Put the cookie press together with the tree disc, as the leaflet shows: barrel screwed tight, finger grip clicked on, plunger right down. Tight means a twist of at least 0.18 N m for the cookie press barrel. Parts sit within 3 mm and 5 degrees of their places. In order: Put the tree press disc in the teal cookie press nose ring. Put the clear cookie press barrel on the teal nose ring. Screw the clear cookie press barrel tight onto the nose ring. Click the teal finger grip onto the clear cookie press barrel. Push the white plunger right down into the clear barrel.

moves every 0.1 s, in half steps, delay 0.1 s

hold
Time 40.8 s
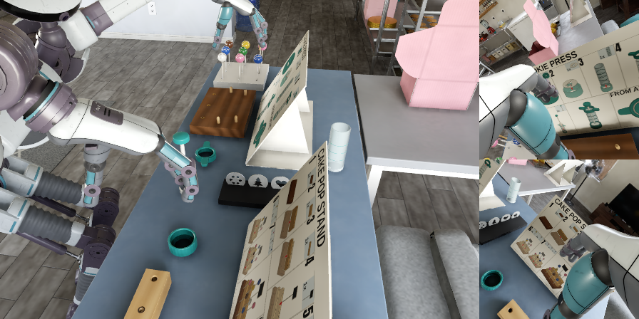C537 R465595353500600500598500518119t521486652i530630654m506630655e360619325 L500600523500600500402500483119t522514652i530370654m506370654e431573623

hold
Li501500500m501500500
Li503500500m502500500
Li503500500m503500500
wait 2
Li501500500
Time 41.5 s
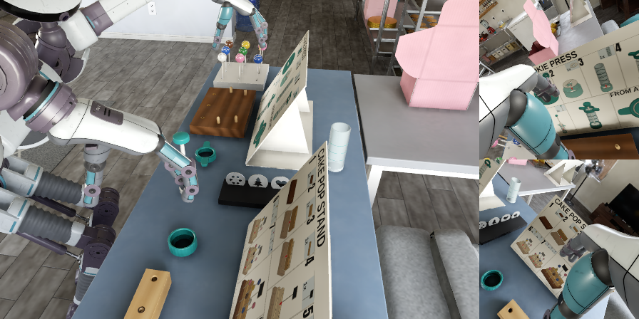C537 R465595353500600500598500518119t521486652i530630654m506630655e360619325 L500600523500600500402500483119t522514652i533371654m509370654e431573623

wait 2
Ri499500500m500498500
Ri497500500m500476498
Ri494500500m501446482
Ri493500499m502434454
Rm502452449
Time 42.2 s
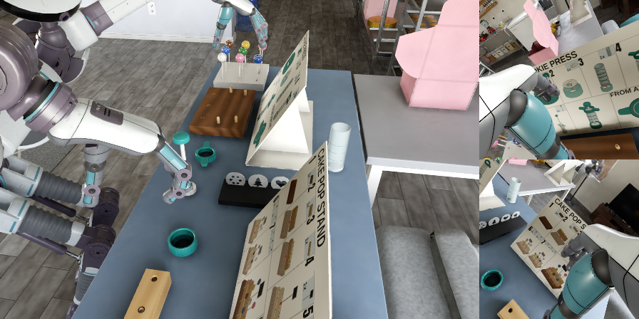C537 R465595353500600500598500518102t521486652i525629653m506588644e360619325 L500600523500600500402500483119t522514652i534371654m509370654e431573623

Rm502479463
hold
Rm501498492
Rm500500494 Li500501500
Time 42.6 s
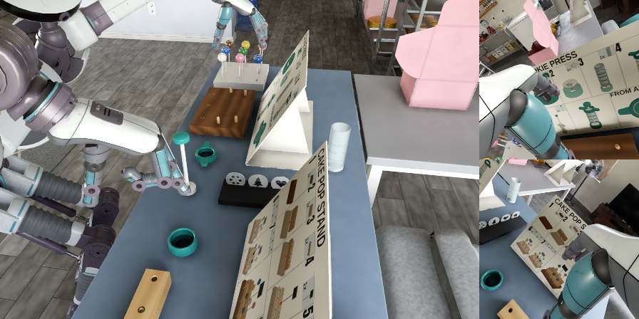C537 R465595353501600500598500518083t521486652i522625654m508554598e360619325 L500600523500600500402500483119t522514652i534371654m509370654e431573623

Rm500500496 L502504487500508500500t500497501i500507501m500504500
L505510469500518500500t500493501i500510501m500507500
L511518444502532501500t500490501i500511500m500510500
L516526423502546501500t500489500i500510500m500511500e532522469
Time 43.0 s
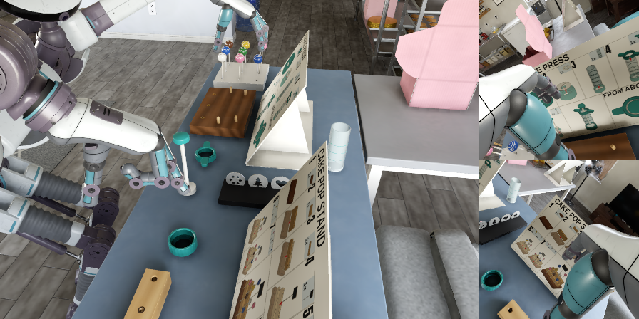C537 R465595353501600500598500518083t521486652i522625654m509554593e360619325 L500601519500600500400500492111t522509653i534380655m509375654e432574622

L519532408502554501500t500490500i500510500m500511500e537524462
L518532402502558501500t500490500i500510500m500511500
L516532401500560500500t500490500i500505500m500511500
L516534401500560500500t500494500i500505500m500505500
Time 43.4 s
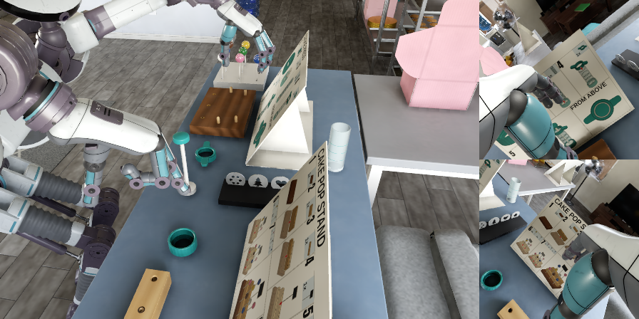C537 R465595353500600500598500518083t521486652i522625654m509554593e360619325 L504608499499600503405498531085t522496653i534393655m509389654e440579614

L519534401500558500500t500495500i500504500m500505500e543536440
L519534401500558500500t500496500m500504500e541532436
L518536400501558498500t500499500i500501500m500501500
L516538401500558497500t500492500i500504500m500504500
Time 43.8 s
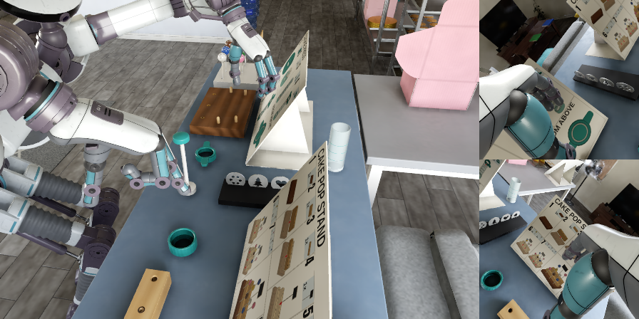C537 R465595353500600500598500518083t521486652i522625654m509554593e360619325 L508615478500600505427497568072t522489653i534397655m509396654e450586601

L516544406498556499500t500499500i500501500m500501500
L518550410500556500500t500495500i500503500m500503500e534548418
L518554410501554498500t500502500i500499500m500499500e530546413
L515554410500554497500e527548407
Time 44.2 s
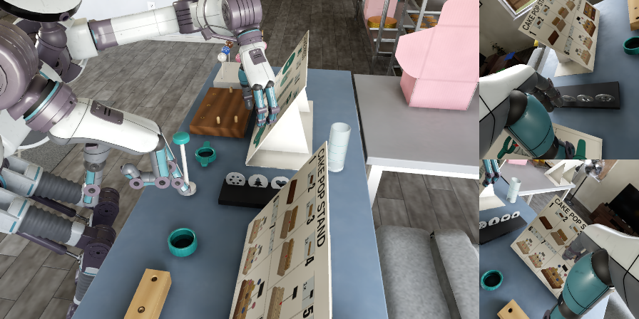C537 R465595353500600500598500518083t521486652i522625654m509554593e360619325 L512625458503600506462496592066t522485653i534399655m509398654e458596583

L514554412500552497500i500498500m500499500e522548403
L514554414500550497500e518534400
L513552423500546497500e511508409
L511544437500538497500e506484423
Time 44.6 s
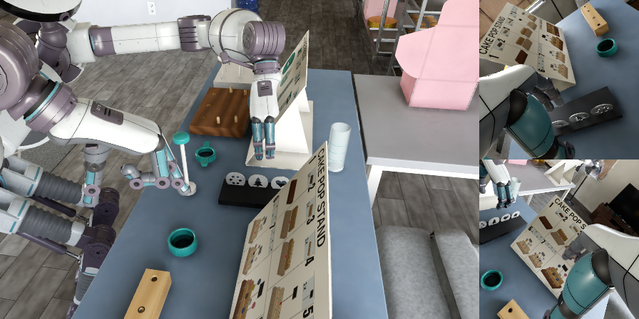C537 R465595353500600500598500518083t521486652i522625654m509554593e360619325 L515636439506600504499496600070t522487653i534397655m509397654e463605562

L507528459500524497500e503480448
L503512482500510497500e502490477
hold
hold
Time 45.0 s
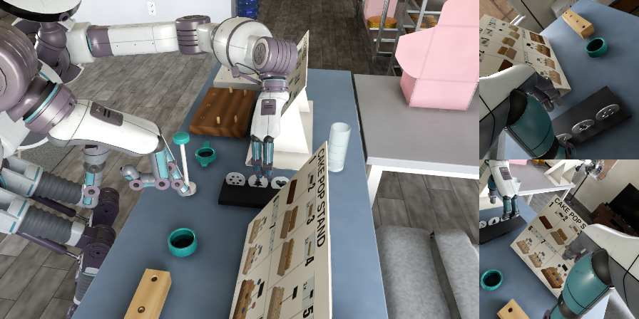C537 R465595353500600500598500518083t521486652i522625654m509554593e360619325 L516641432508600503514496599070t522487653i534397655m509397654e463603551

L499502502500500500500t500499500
L493508500t500496500i500504500m500504500e499496509
L486516500t500492500i500507500m500507500e499492512
L482526502t500490500i500510500m500510500e498492520
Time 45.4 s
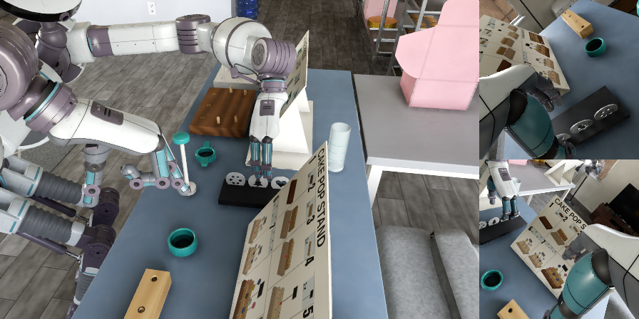C537 R465595353500600500598500518083t521486652i522625654m509554593e360619326 L515642432508600503514496599066t522485653i534399655m509399655e463602552

L480536503t500489500i500511500m500511500e500498517
L485542504t500490500i500511500m500511500
L490538500t500491500i500511500m500511500
L494534498t499491500i500511500m500511500
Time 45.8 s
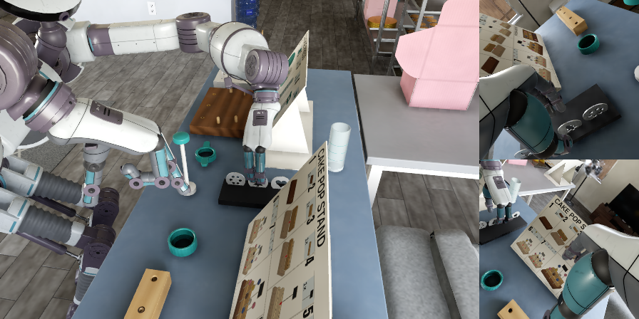C537 R465595353501600500598500518083t521486652i522625654m509554593e360619325 L512650432508600503514495599039t522472653i534413655m509412655e463602555

L498524499t499490500i500505500m500505500
L500512500t500495500i500505500m500505500
Lt500497500i500504500m500504500
Li500501500m500501500
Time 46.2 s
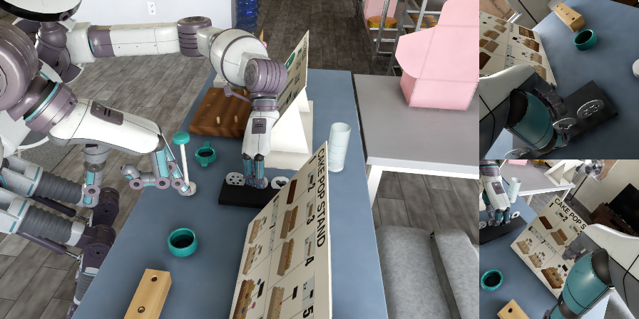C537 R465595353500600500598500518083t521486652i522625654m509554593e360619325 L511654432508600503514496599022t521463653i534421655m509421655e463605556

Lt500495499i500503499m500502499
Lt500497500i500503500m500503500
Lt500495500i500505500m500505500
Li500504500m500504500
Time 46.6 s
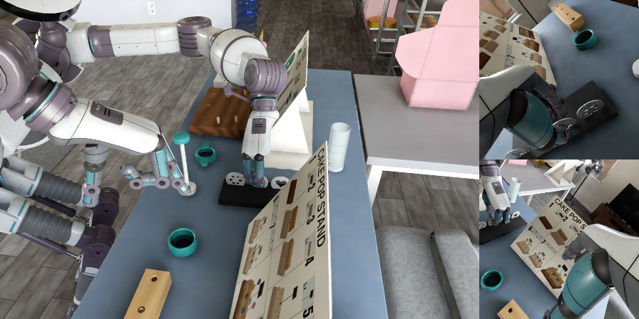C537 R465595353500600500598500518083t521486652i522625654m509554593e360619325 L511654432508600503514496599015t521460653i534425655m509425654e463606556

Lt500495500i500505500m500505500
Lt500495500i500505500m500505500
Lt500495500i500505500m500505500
Lt500495500i500506500m500505500
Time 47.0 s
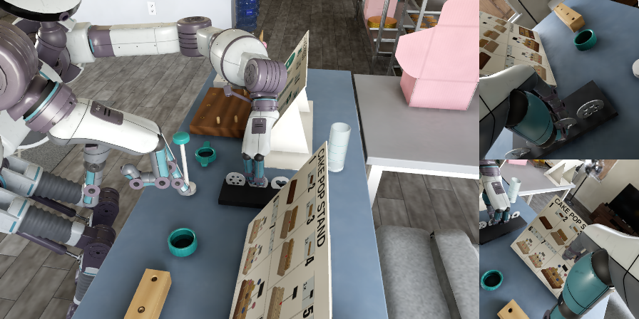C537 R465595353500600500598500518083t521486652i522625654m509554593e360619325 L511654432508600503514496599003t522454653i534431655m509431655e463606556

Lt500495500i500504500m500504500
Lt500498499i500501499m500500499
Lt500494497i499502498m500501498
Lt501491496i499503498m500503497
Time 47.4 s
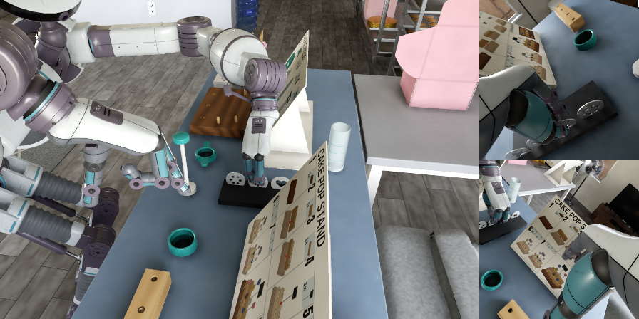C537 R465595353501600500598500518083t521486652i522625654m509554593e360619325 L511654432508600503514496599000t521453654i534434655m509433655e463605556

hold
R497500500t500502500i499498500 L500498500i499504499
R479504505502502501500t500505501i499494500 L500490500
R459512513504504501500t500508501i500492500 L500478500500498500500t501493498
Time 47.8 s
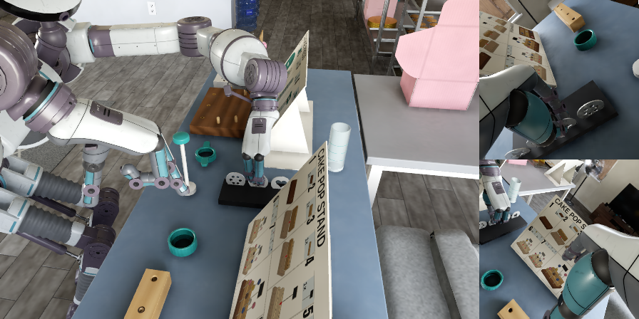C537 R464595353500600500598500518080t521488652i522622655m509554593e360619326 L511654432508600503514496599000t522451652i534433655m509433654e463606556

R440520526509506501500t500509501i500494499 L497466500502494501500e498472503
R436530538512508501500t500510500i500495498 L497458500504486501500e497456500
R466538552516512502500t500510500i500494499 L497458498513466499500e493434495
R507542559518514503500t500511500i500492500 L495462497519446501500e490408483
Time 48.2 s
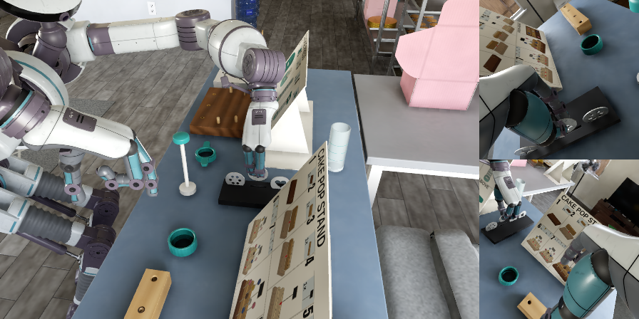C537 R453600360500600506599499512063t522499653i521612655m509554593e351625327 L511647432507600506506493600000t522451653i534434655m509433653e463600556

R549544559518512503500t500511500i500491496 L493470495524428505500e484394467
R576540552516510502500t500510497i500495499 L495474497527416510500e484420454
R590538547516510502500t500507496i500496494 L495474497527412514500e487446439
R596534544514512500500i500497495 L495476497524412517500e489470436
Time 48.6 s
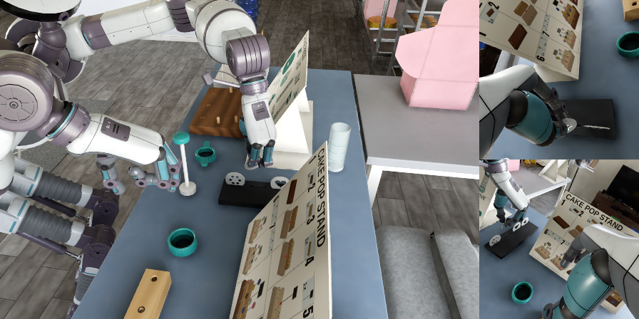C537 R463609372499598518600500504045t522513652i521603653m509554593e351624327 L509640433492597525455474585000t522451653i534434655m509433653e460582549

R597534547514512498500t500503498i500498500 L496476499519412521500e492484438
R594534550514510498500t501509502i501491501m500500497 L495480504517412524500
R586534559514510498500t500499500i500500498m500500499 L495478507515410528500
R574534568512512496500t500500499i500501500 L493480507509410529500
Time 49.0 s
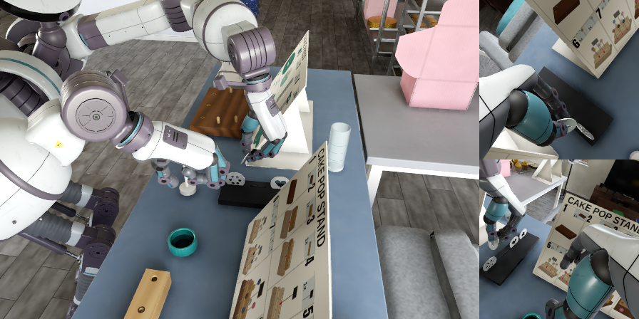C537 R483616383500596528600501496035t522519650i522596650m509554592e363618325 L506635433460589522419454537000t522451653i534434655m509433653e459577537

R561532580512512496500t500504501i500496499m500500499 L490482510504412530500e498496489
R548530591512510496500t499498498i500502499m500500501 L488482513500412532500e500498510
R534526600511508495500t498498497 L490482515494412530500e505506538
R524524601508508496500 L488486516489412529500e508512565
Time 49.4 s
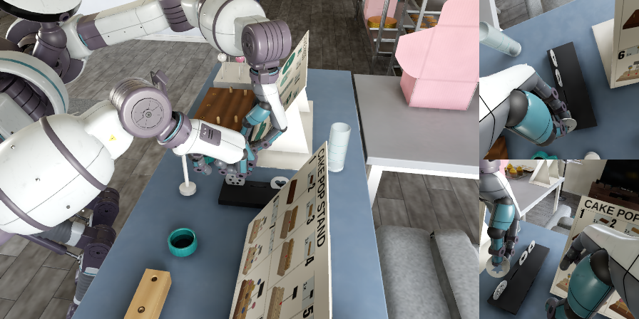C537 R495623401503593537599501489036t522519649i522596648m509554592e374614326 L503630433437577487425436483000t522451653i534434655m509433653e458576534

R514518591508508496500t501499498 L487494515483412527500e510512583
R508514575507506497500t501499499 L486502517480410525500e506512602
R503508541 L486516517478410521500e502520614
R501502513 L487526515474414516500e496520615
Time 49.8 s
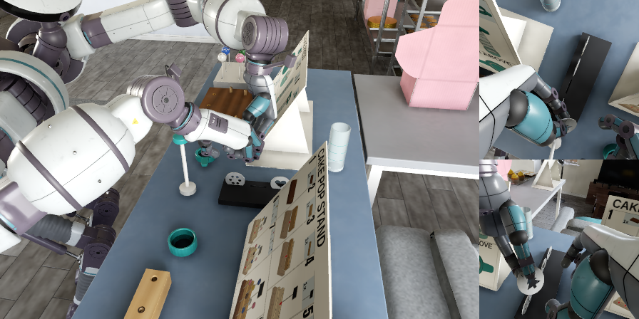C537 R498627419506591541599500484040t522516646i522600648m509554593e383610327 L501629434449561439461421453000t522451653i534434655m509433653e460578552

L487528511475424511500e491516602
L490522507480438508500e485494576
L495512504487464505500e488484541
hold
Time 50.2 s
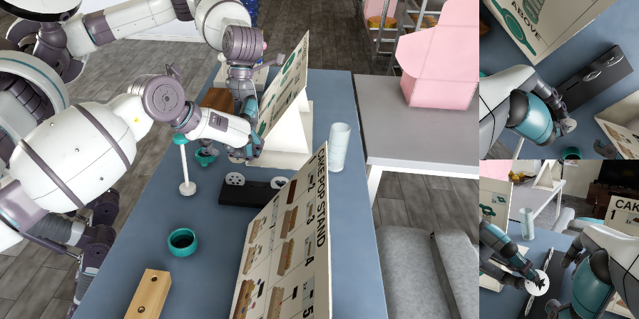C537 R498627420506591541599500484041t521516646i522600648m509554593e384610327 L500634435485546412492411455000t522451653i534434655m509433654e458580572

hold
hold
L500500500
hold
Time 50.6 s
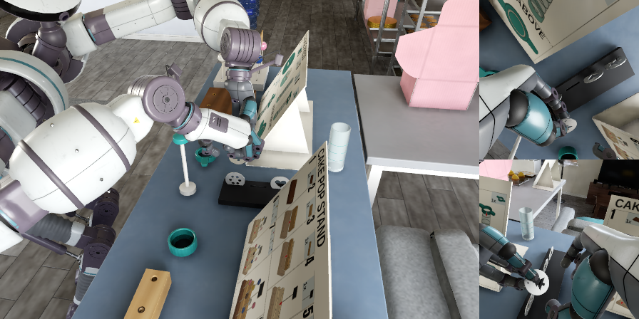C537 R498627420506591541599500484041t521516646i522600648m509554593e384610327 L501634435486545412493411456000t522451653i534434655m509433654e457579574

R501502506500496497500t501503494i501497494
R504506512498492496500t502505492i502495492
R507514522497488493500t502505492i502496492
R510520531497482490500t501504493i501497495
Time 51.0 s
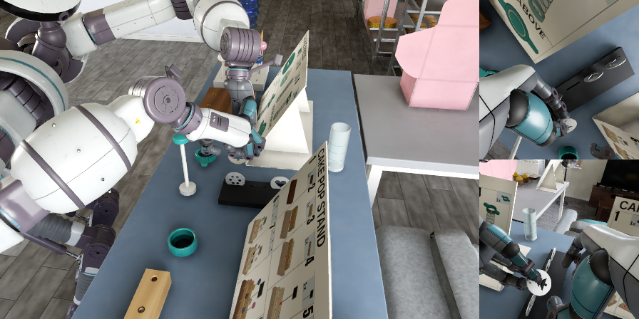C537 R498628421507591540599498488034t523520640i523595641m509554593e384610327 L500634435486545412493411456000t522451653i534434655m509433653e457579574

R510524534497480490500t500502500i500498500m500500499 Li499505498m499503499
R512524531499482492500t500500499i500499498m500500501
R509524526500486493500t500499501i500500499m500500501
R504522518501492496500t500502500i500498499m500500499
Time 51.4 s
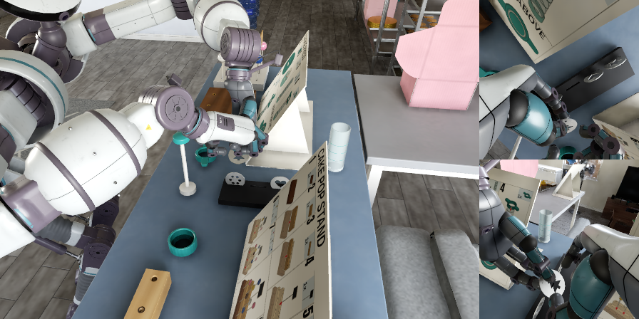C537 R501633428507592539600492502031t523523637i524593638m509554593e387609328 L501634435486545412493411456000t522451653i534434654m509433654e457579574

R502520511t500500498i500499498m500501500
R501518508501500498500t500501499i500499499m500500499
R501512506t500503499i500498499m500500497
Rt501500498i500501499m500500501
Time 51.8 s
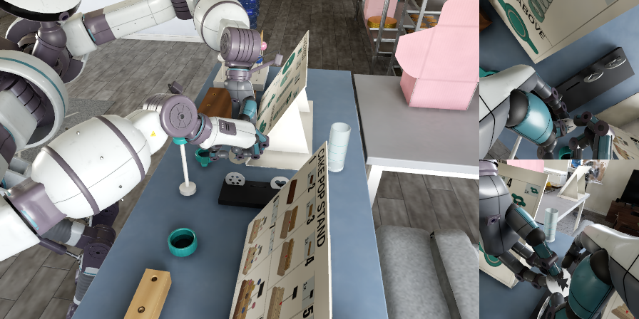C537 R501637431508591540599490504029t523523636i524592636m509555592e388609328 L500634435486545412493411456000t522451653i534434654m509433654e457579574

Rt501499500i500501500m500500501
Rt500501500i500499500m500500501
Rt500503500i500497499m500499496
hold
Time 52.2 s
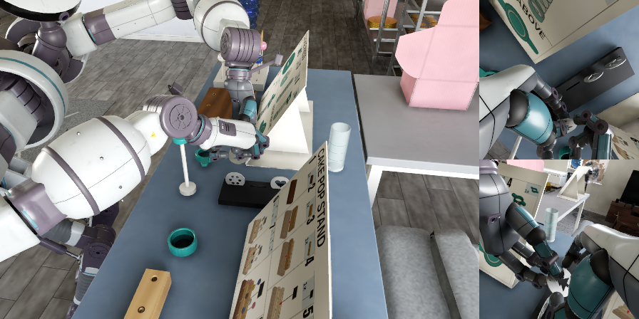C537 R501637431508591540599490504029t524524635i524592636m509554592e388609328 L500634435486545412493411456000t522451653i534434654m509433654e457579574

Rt501503497i501497498m500500496
Rm500500496
Rt500503499i500496500m500500496
Rt500503499i500497500m500500496
